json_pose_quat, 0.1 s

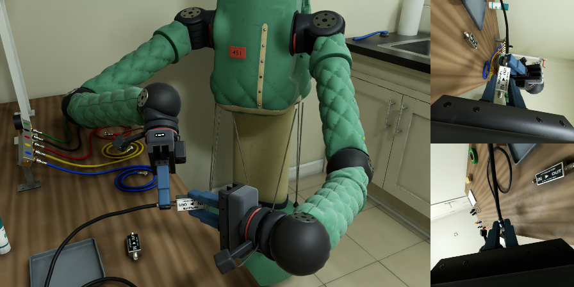R 960 57 134, 71 35 -61, -55 -27 -79, 12. L 944 112 132, -35 -93 -11, -13 -7 99, 24. Camera 1457 336 534, -84 -30 -45, -33 94 -1
{"right": {"position": [0.960, 0.057, 0.134], "rotation": [0.375, -0.763, 0.472, -0.232], "gripper": 0.012}, "left": {"position": [0.944, 0.112, 0.132], "rotation": [0.662, 0.724, -0.169, -0.089], "gripper": 0.024}}

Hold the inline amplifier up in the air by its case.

{"right": {"position": [0.959, 0.059, 0.135], "rotation": [0.342, -0.779, 0.482, -0.210], "gripper": 0.000}, "left": {"position": [0.945, 0.113, 0.133], "rotation": [0.619, 0.755, -0.213, -0.042], "gripper": 0.000}}
